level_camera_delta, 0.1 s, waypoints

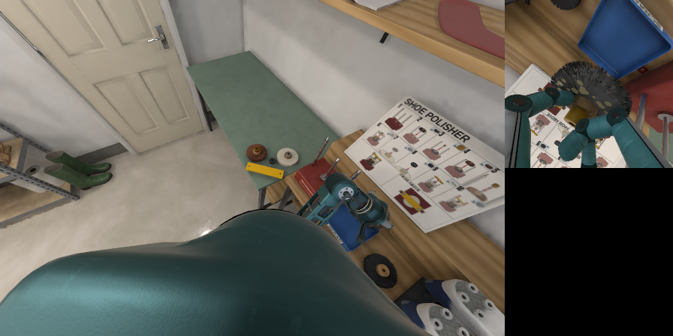R 412 583 175, 60 78 19, -52 20 83, 38, tips 0 -30 145, -18 -11 99, -26 15 153. Camera 800, 0 86 51, 100 0 0

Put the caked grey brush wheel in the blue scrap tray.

R508553500500510500486t500507498i500500500m513493495
